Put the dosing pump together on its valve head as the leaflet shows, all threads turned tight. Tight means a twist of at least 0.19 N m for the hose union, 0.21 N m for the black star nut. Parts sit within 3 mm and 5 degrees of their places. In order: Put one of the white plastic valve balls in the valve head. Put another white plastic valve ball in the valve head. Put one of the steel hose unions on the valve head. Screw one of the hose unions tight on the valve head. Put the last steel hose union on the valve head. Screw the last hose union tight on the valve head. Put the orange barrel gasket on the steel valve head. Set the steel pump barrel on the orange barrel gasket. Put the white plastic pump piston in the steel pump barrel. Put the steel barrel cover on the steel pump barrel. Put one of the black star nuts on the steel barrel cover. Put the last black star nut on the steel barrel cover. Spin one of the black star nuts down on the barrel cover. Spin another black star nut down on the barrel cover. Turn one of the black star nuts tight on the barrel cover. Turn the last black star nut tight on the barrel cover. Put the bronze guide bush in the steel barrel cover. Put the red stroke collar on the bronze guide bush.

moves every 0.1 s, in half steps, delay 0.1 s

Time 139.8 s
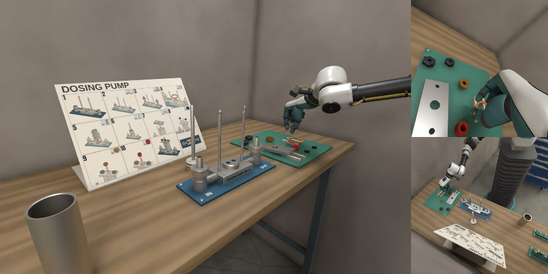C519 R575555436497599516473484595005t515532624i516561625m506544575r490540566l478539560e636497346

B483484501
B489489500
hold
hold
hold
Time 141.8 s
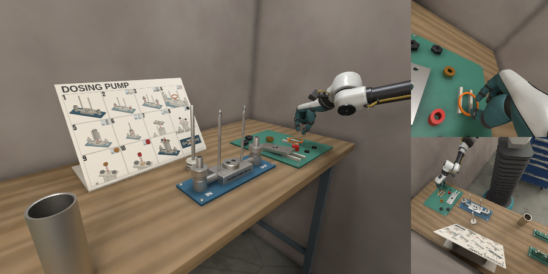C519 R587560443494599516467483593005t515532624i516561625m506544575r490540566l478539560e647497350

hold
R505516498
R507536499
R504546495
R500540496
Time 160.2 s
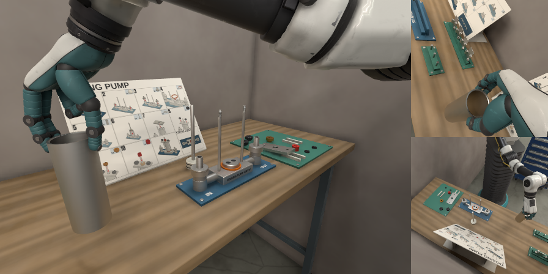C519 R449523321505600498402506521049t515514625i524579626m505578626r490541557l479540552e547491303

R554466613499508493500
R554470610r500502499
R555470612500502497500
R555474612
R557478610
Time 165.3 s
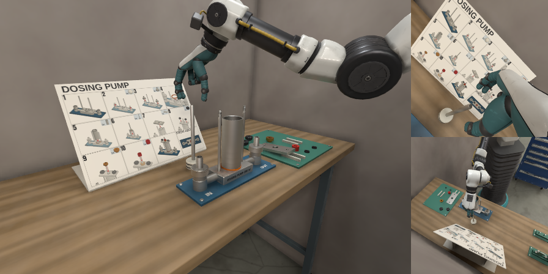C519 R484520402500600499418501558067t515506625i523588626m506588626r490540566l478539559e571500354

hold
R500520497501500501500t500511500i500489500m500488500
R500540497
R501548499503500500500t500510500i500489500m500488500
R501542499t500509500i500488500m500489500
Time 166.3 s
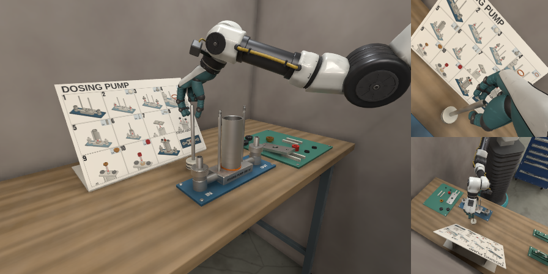C519 R484533402500600501418500558027t515526624i523568625m506567625r490540566l478539559e573504351

hold
Rm500501500
hold
Rr500500499
hold
R501494496
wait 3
Rt500507500i500494500m500495500
hold
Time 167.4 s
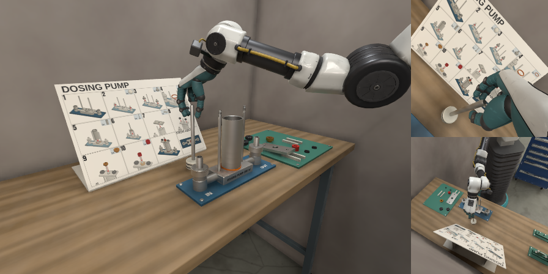C519 R484533402500600501419499558026t515526625i523567626m506567625r490540566l478539559e573504351

Ri500493500m500494500
Rt500506500i500493500m500494500
Rt500506500i500493500m500494500
R501496499t500506499i500493499m500494499
Rt500501499i500494499m500494499
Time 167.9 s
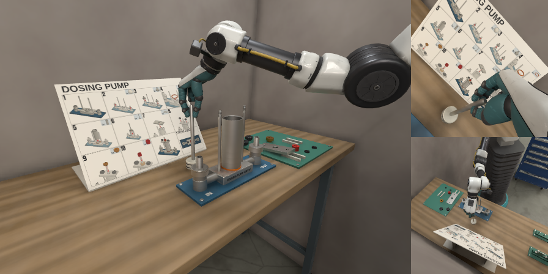C519 R484533402500600501419499558007t515535625i524556626m506558626r490540566l478539559e573504351

Rt500503499i500498499m500499500
Rt501509498i499497499m500498499
Rt501516495i499495498m499497498r500500497l501500498
R503494497t502518494i498492497m499494497
R503478497t502516495r500500497l501500497
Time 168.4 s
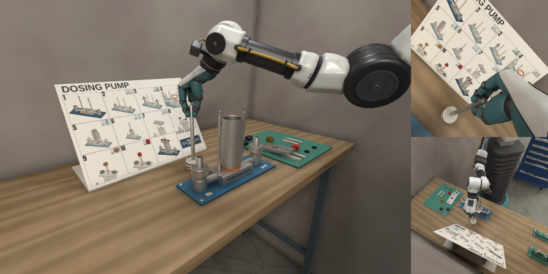C519 R484533402500600501419499558003t515537625i524554626m506557625r490540565l479539559e573504351

R503456497t502514495m500492496r500500497
R501424499r500500497l500500498
R504406496r500500497l500500498
R510396493501498501500
R521398487501494501500r500501497l500501498
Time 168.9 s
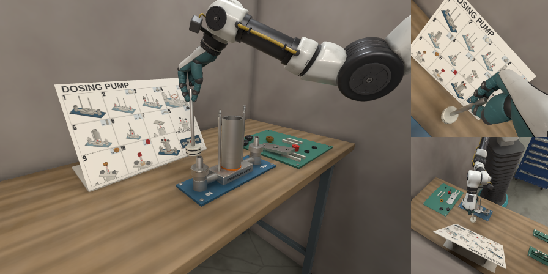C519 R484519402500600501419499558002t515538624i524554626m506557625r490540560l479540555e571501353

R534396483500490503500
R541390479500488503500l500501498
R548388475501486501500
R551392469501488501500r499501499l500501498
R559400463500492500500
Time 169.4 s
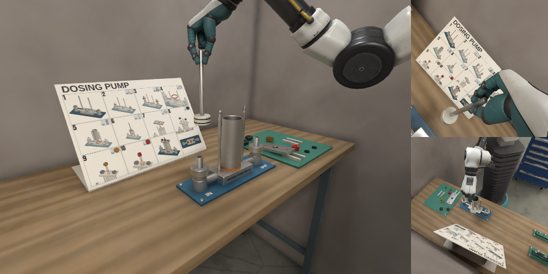C519 R493493397497600502414497550002t515538624i524554626m506557625r490541558l478541552e573496360

R566414459499494499500
R571440455500498497500r500501499
R568468458499502496500
R554496466
R537510477497504497500
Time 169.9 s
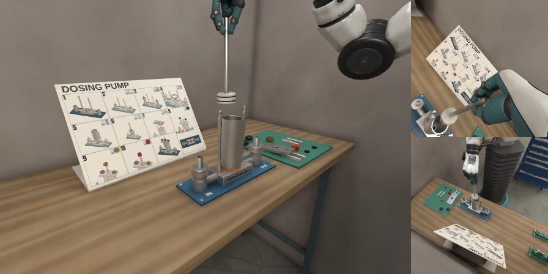C519 R509479388498600503413497548002t515538624i524554626m506557625r490542556l478542551e581492369

R518510487
R507502493
hold
hold
hold
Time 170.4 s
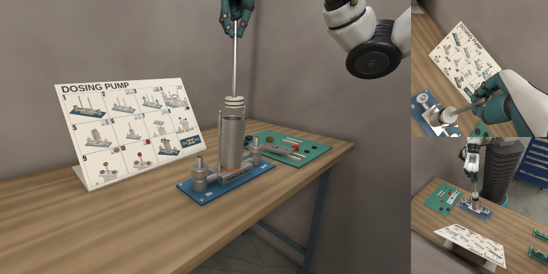C519 R512481386499600501413499550002t515538624i524554626m506557625r490542556l478542551e588492373

R500512500
R500530500499500501500
R501538499
R501530499
R500526497
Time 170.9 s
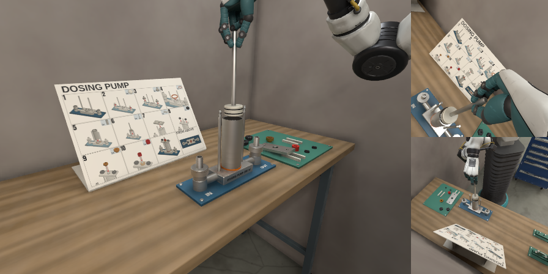C519 R512487386499600501413499550002t515538624i524554626m506557625r490542556l478542551e593493375

R500526497501500501500
R501544496
R501560496
R501574496
R500578497
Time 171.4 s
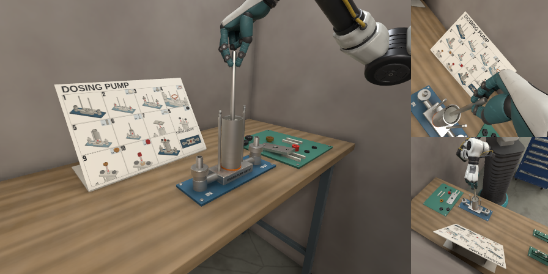C519 R512499386498600501413498550002t515538624i524554626m506557625r490542556l478542551e600496375

R500574497
R500564497
R500554497
R500542497
R500530497
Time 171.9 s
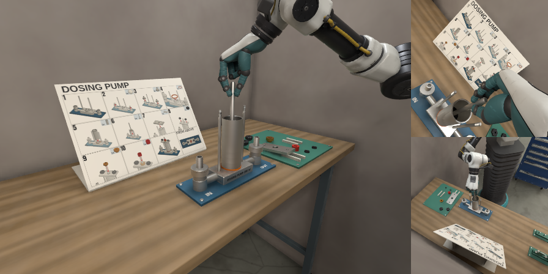C519 R512517386498600501413498550002t515538624i524554626m506557625r490542556l478542551e607503370

R500522497
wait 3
R500498497
hold
Rt501507498i499496499m500496498
Rt500501500i500500501m500500501
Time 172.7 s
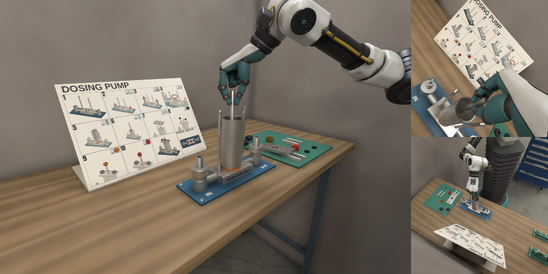C519 R512521386498600501413498550002t515538624i524553625m506556625r490542556l478542551e608506368

Rt500498500i500502500m500502500
Rt500496500i500506501m500504500
R501488499t500490499i501512499m500511499r500499502l500499501
R500470497t500476499i500526498m500521499r500497503l501497503
R500444497t500469500i500528499m500530500r500499506l501498505
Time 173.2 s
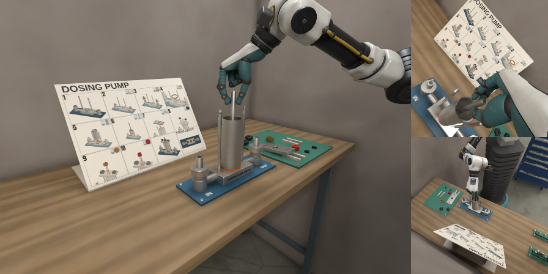C519 R512520386498600501413498550018t515530624i525562626m506565625r490541557l478541551e608505369

R500422497t500477500i499524499m500522500r500500504
R499418499i499512500r500500503l500500502
R500434497r500500502l500500502
R500458497r500500502
Rr500500502
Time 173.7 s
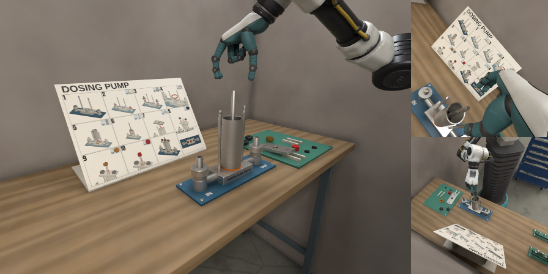C519 R512504386498600501413498550072t515503624i524590625m506590625r490540563l478539557e604498374

Rr500500502l501500502
Rr500500502
Rl500500502
Rl500500501
hold
R499496496
R497498494
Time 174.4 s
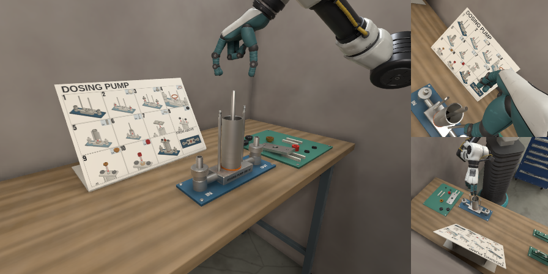C519 R512503386498600501413498550072t515503624i524590625m506590625r490540566l479539559e603497374

hold
hold
hold
B499499500
B494493500
R501496499 B487486500
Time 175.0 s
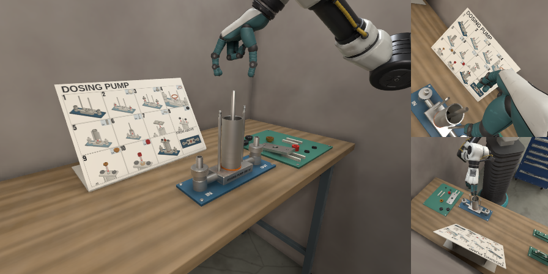C519 R512503386498600501413498550072t515503624i524590625m506590625r490540566l479539559e602498373

B481480499
B477477499
R507496501 B475475499
B476476499
B480479499
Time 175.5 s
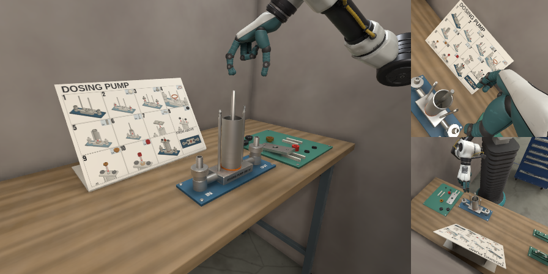C519 R524503396498600501413498550072t515503624i524590625m506590625r490540566l479539559e615497384

B486485500
B493493500
hold
hold
hold
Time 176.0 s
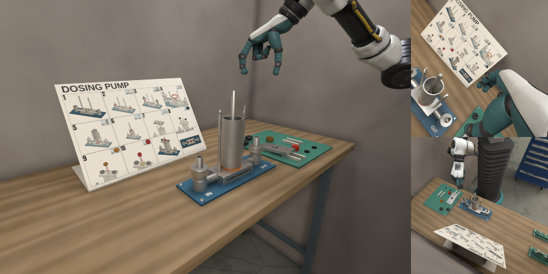C519 R532503402498600501413498550072t515503624i524590625m506590625r490540566l479539559e621499388

hold
hold
hold
hold
hold
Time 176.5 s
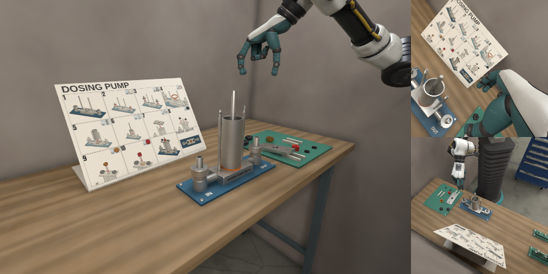C519 R531503402498600501413498550072t515503624i524590625m506590625r490540566l479539559e621498389

hold
hold
R499494499
R497486508499496499500
R494476520497488497500
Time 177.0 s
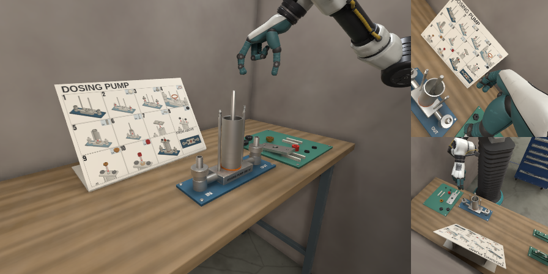C519 R531503402498600501413498550072t515503624i524590625m506590625r490540566l479539559e621498389

R489482540496478496500
R486496557496466496500
R490522567493456496500
R499546566493450496500
R512570562493444499500
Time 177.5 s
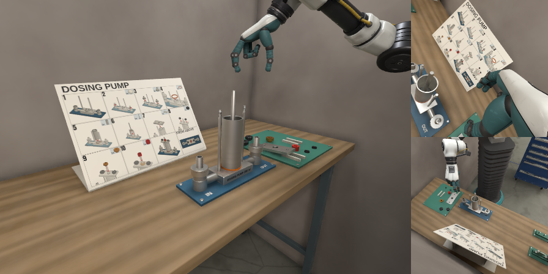C519 R529502412503600497404503529072t515503624i524590625m506590625r490540566l479539559e623488395

R524588555496440501500
R538598544496440501500
R548602531496444501500
R555598521496448504500
R561598512496450504500
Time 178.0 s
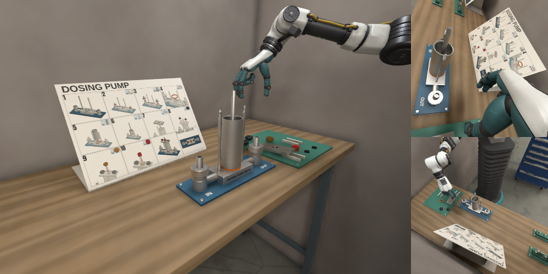C519 R536525426506600494402504480072t515503624i524590625m506591625r490540566l479539559e626485398

R567596510497450503500
R566594504497454503500
R564584501497460503500
R558576498497466500500
R544558496497476500500
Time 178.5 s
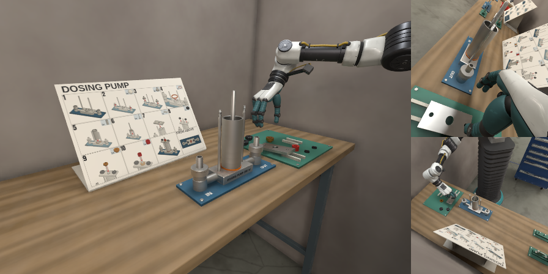C519 R551549428505600492417500444072t515503624i524590625m506591625r490540566l479539559e626489395

R528538494500484500500
R516518496
hold
hold
hold
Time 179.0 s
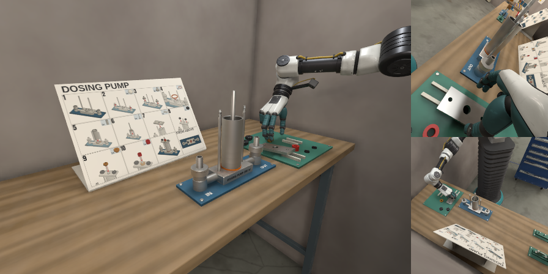C519 R558559428506600492425500434072t515503624i524590625m506591625r490540566l479539559e623492393

hold
hold
R503494497
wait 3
R504516496
R506536494500502500500
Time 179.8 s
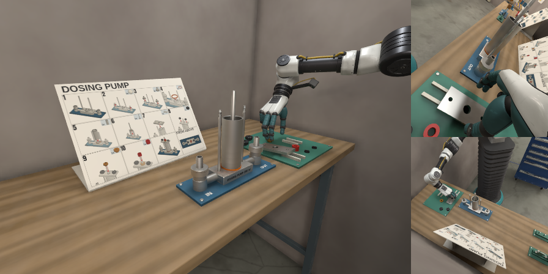C519 R558559428506600492425500434072t515503624i524590625m506591625r490540566l479539559e623492393

R504546493
R501540496
R501530496
R501520496501500499500
R501510496
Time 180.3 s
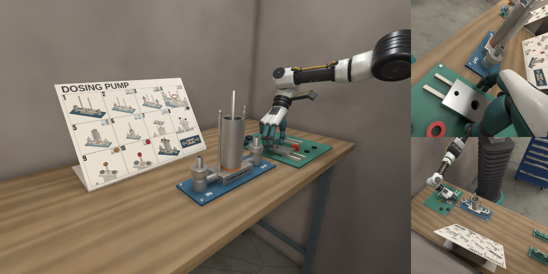C519 R559569428506599492425499434072t515503624i524590625m506590625r490540566l479539559e616494390

hold
hold
R503494494
hold
hold
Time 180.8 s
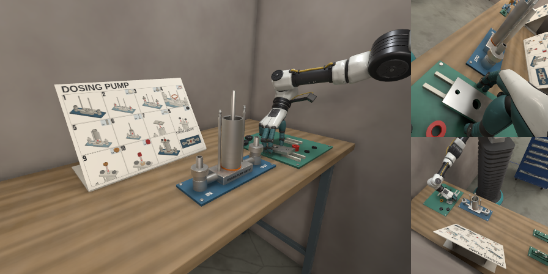C519 R558571428507599492425500434072t515503624i524590625m506591625r490540566l479539559e613494389

Rt500513500i500487500m500488500
hold
Rt500512500i500488500m500488500
Rt500503500i500498500m500499500
Rt501517498i499493499m500494498r500500498l500500498
Rt502531494i498487498m500488497r500500497l501500497
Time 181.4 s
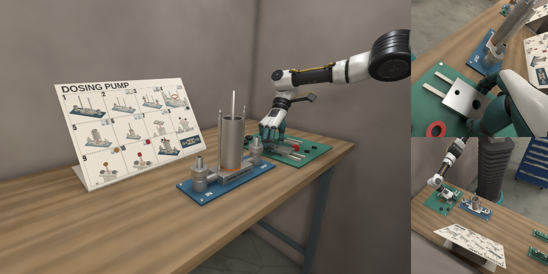C519 R558571428507599492425500434055t515511625i524580626m506581625r490540566l479539559e613494389

R503486494t503534492i498484497m499486496
R500470494t503535491i499481497m499482496r500500497l501501497
R489452494501506499500i499480497r500500497
R473438496504514499500l500500498
R455422492506524497500t503535491r500500497l500500498
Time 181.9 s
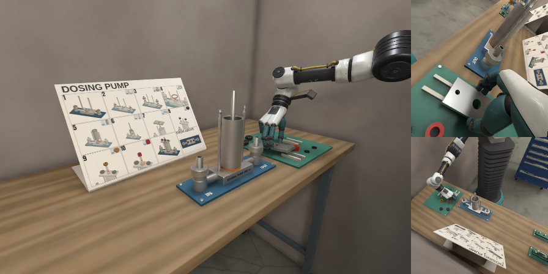C519 R558567428507599492424501435052t514513624i524580625m506580625r490540561l479540555e618494390

R439408493506532497500
R429400492504540496500t503534492i498482497m500483496r500501497l500501498
R426398492506544494500t503532492i498483497m500484496l500501498
R428398490504546496500t503531493
R426394486506548497500m499485496r499501499l500501499
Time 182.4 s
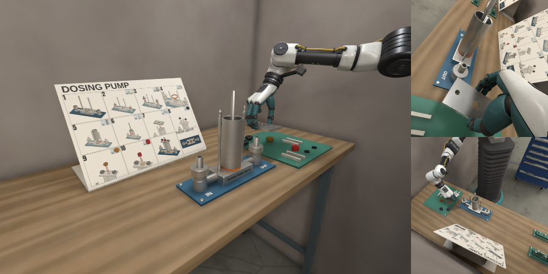C519 R543547427510599495409507459052t514513624i523580625m506580625r490541558l479541552e622492393

R431394479504552499500t503530493i499484497l500501499
R433396471504556499500r500501499
R438398463503560500500
R443404452504562501500
R450416439506562503500
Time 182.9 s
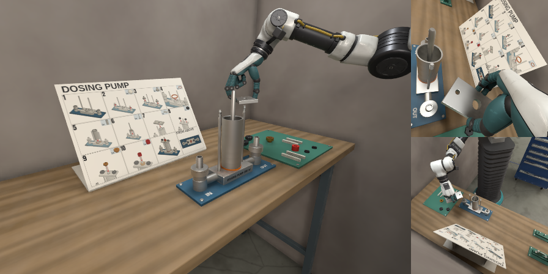C519 R525522422509599494400509504052t515513624i523580625m506580625r490542556l478542551e613493390

R457428427506562503500m500485496r499501499
R466442412507562504500
R473456400507564504500
R483472395507558504500
R491488401507550504500
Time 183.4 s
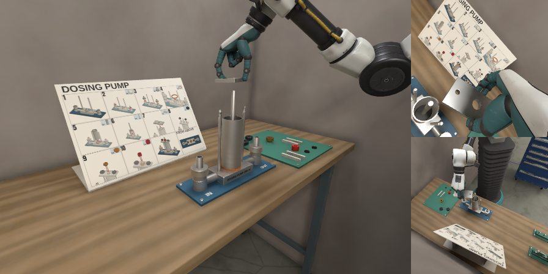C519 R514507404503600496417504555052t515513624i524580625m506580625r490543556l478542551e595503371

R498498419506536503500
R503508441503524500500
R503508466501514499500
R501504484501506499500
hold
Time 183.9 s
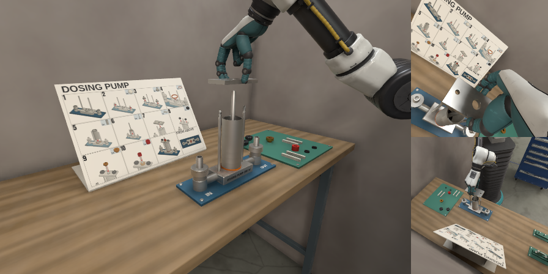C519 R512507386499600499437500577052t515513625i524580625m506580625r490543556l478542551e586510348

R503494497
hold
R503496497
R501516496500498500500
R501538499501496499500t501531493
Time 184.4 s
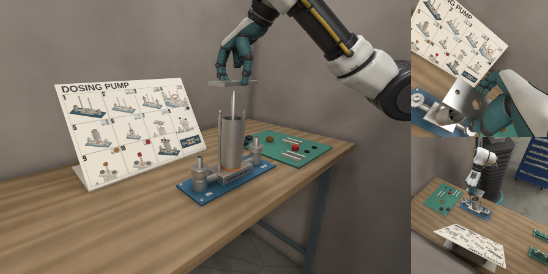C519 R512508386500600500437500578052t515513624i524580625m506580625r490543556l478542551e586510347

R501554499
R501556499
R501546496
R501530496
R503522497
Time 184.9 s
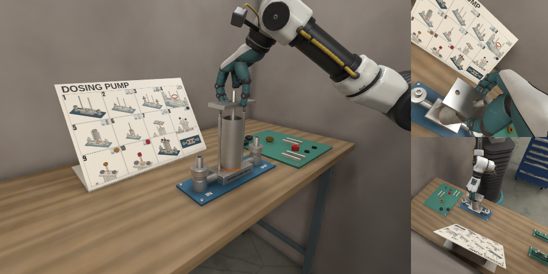C519 R512522386501600500436500576052t514513624i524580625m506580625r490543556l478542551e592515346

R503524497
R503526497
R501522499
R501510499
hold
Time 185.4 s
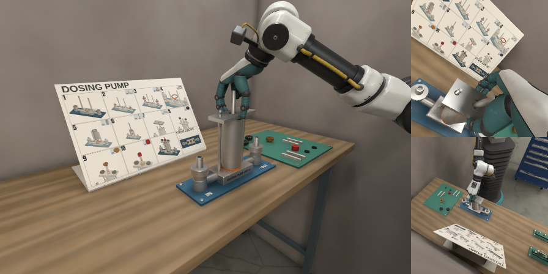C519 R512529386501600500436500577052t515513624i524580625m506580625r490543556l478542551e595517345

hold
hold
R503496497t501516498i500492499m500492498
Rt501500500i500500501m500499500
Rt500498500i500502500m500502500
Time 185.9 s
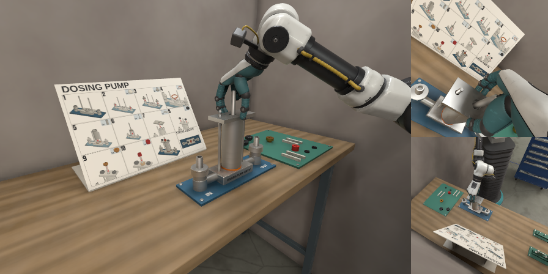C519 R512530386500600500436500577053t515512625i524580625m506580625r490543556l478542551e596518345

R501492499t500496500i500504500m500504500
R501478499t500490500i500510500m500510500r500499502l500499501
R504464499t500492500i500508500m500508500r501497503l501497503
R513462504t500497500i500503500m500503500r500498506l500499504
R526468517501500499500r500499504l501499503
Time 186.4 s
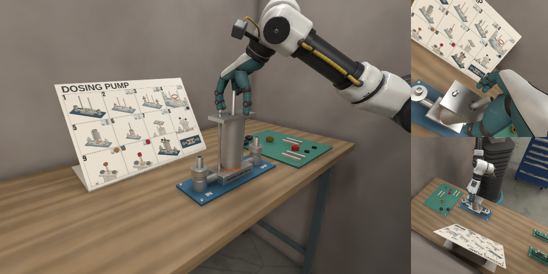C519 R513525387500600500436500576072t515503625i524590626m506590625r490540558l478540553e594517346

R544476541503500497500t500502500r500500503l500501504
R558484563506500494500r500500502l501499504
R560500585507496493500t500501500r500500502l501499504
R547516595507492493500r500500502
R532536599507490493500r500500502
